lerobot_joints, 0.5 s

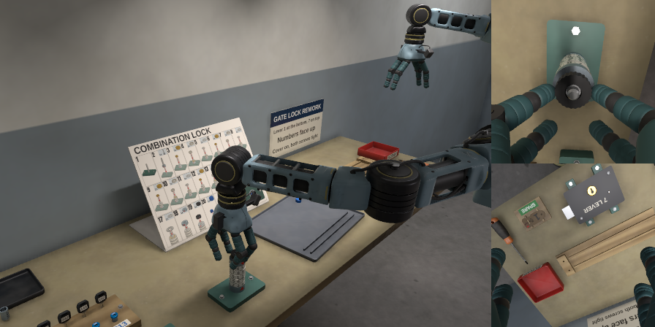R joints 146 33 -125 82 134 -98 -26, 471 -198 379, 0 0 -100, 44 90 0, 112, tips 19 -66 131, 19 66 131, -19 66 131, -19 -66 131. L joints 71 79 -68 57 -95 91 162, 418 645 114, 0 0 -100, -100 -9 0, 29, tips 19 23 131, 19 -23 131, -19 -22 131, -19 23 131. Torso joints 658. Base. Camera -143 1153 660, 66 -64 -39, -69 -72 2
{"right_j1.pos": 146.0, "right_j2.pos": 32.7, "right_j3.pos": -125.3, "right_j4.pos": 81.9, "right_j5.pos": 133.7, "right_j6.pos": -98.1, "right_j7.pos": -26.0, "right_grip.pos": 100, "right_thumb_x.pos": 18.6, "right_thumb_y.pos": -65.9, "right_thumb_z.pos": 131.2, "right_index_x.pos": 18.6, "right_index_y.pos": 65.7, "right_index_z.pos": 131.2, "right_middle_x.pos": -18.6, "right_middle_y.pos": 65.7, "right_middle_z.pos": 131.2, "right_ring_x.pos": -18.6, "right_ring_y.pos": -65.7, "right_ring_z.pos": 131.2, "left_j1.pos": 71.4, "left_j2.pos": 79.3, "left_j3.pos": -68.0, "left_j4.pos": 57.2, "left_j5.pos": -94.8, "left_j6.pos": 91.1, "left_j7.pos": 162.4, "left_grip.pos": 26, "left_thumb_x.pos": 18.5, "left_thumb_y.pos": 22.6, "left_thumb_z.pos": 131.3, "left_index_x.pos": 18.6, "left_index_y.pos": -22.7, "left_index_z.pos": 131.2, "left_middle_x.pos": -18.6, "left_middle_y.pos": -22.5, "left_middle_z.pos": 130.9, "left_ring_x.pos": -18.6, "left_ring_y.pos": 22.9, "left_ring_z.pos": 130.6, "t1.pos": 657.7, "forward.pos": 0.0, "left.pos": 0.0, "turn_left.pos": 0.0}

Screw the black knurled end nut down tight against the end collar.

{"right_j1.pos": 146.0, "right_j2.pos": 32.7, "right_j3.pos": -125.3, "right_j4.pos": 81.9, "right_j5.pos": 133.7, "right_j6.pos": -98.1, "right_j7.pos": -26.1, "right_grip.pos": 100, "right_thumb_x.pos": 18.6, "right_thumb_y.pos": -65.8, "right_thumb_z.pos": 131.2, "right_index_x.pos": 18.6, "right_index_y.pos": 65.7, "right_index_z.pos": 131.2, "right_middle_x.pos": -18.6, "right_middle_y.pos": 65.7, "right_middle_z.pos": 131.2, "right_ring_x.pos": -18.6, "right_ring_y.pos": -65.7, "right_ring_z.pos": 131.2, "left_j1.pos": 72.1, "left_j2.pos": 76.8, "left_j3.pos": -67.5, "left_j4.pos": 55.1, "left_j5.pos": -96.1, "left_j6.pos": 91.4, "left_j7.pos": 125.8, "left_grip.pos": 9, "left_thumb_x.pos": 18.5, "left_thumb_y.pos": 11.0, "left_thumb_z.pos": 127.4, "left_index_x.pos": 18.6, "left_index_y.pos": -5.7, "left_index_z.pos": 125.5, "left_middle_x.pos": -18.6, "left_middle_y.pos": -5.5, "left_middle_z.pos": 125.7, "left_ring_x.pos": -18.6, "left_ring_y.pos": 6.9, "left_ring_z.pos": 125.6, "t1.pos": 657.7, "forward.pos": 0.0, "left.pos": 0.0, "turn_left.pos": 0.0}
